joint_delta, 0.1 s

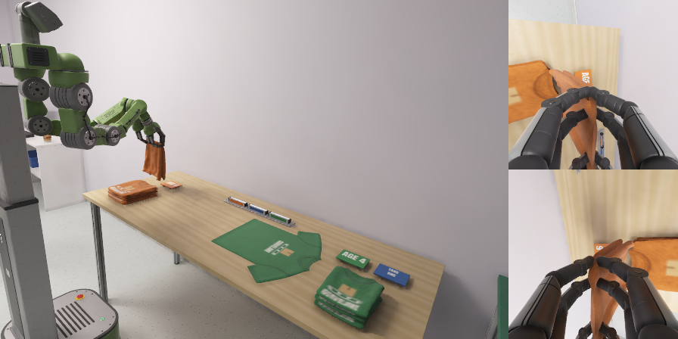R joints -26 6 65 46 128 112 -8, 632 1 320, 49 -5 -87, -87 9 -49, 0, tips 19 -4 147, 18 12 146, -18 11 144, -18 -7 146. L joints -6 -1 64 59 143 112 -37, 645 140 320, 49 -4 -87, 86 -10 49, 0, tips 19 -1 145, 18 -10 147, -18 -13 145, -18 6 146. Torso joints 837. Base. Camera -454 -1517 733, 77 57 -29, 61 -79 6

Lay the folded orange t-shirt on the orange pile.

R496523471496532457498500t499526484i500464478m500469483r500534478 L512493489517503477533500t500477484i500537476m500533481r500465476 B500500500
